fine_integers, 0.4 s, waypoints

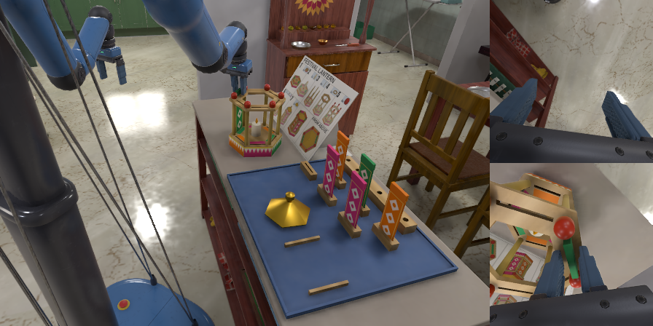R 685 -36 1024, 17 1 -98, -6 100 0, 24. L 482 418 1041, 0 0 -100, 0 100 0, 94. Base. Camera -376 -631 1535, 72 38 -57, 49 -87 3
68524,-3553,102414,-883,29643,52,2432,48193,41796,104092,0,-31410,3,9400,0,0,0

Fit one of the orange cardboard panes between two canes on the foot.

67926,-4272,105071,-621,29613,42,3190,48206,41795,104090,0,-31413,1,9400,20,-2,-1
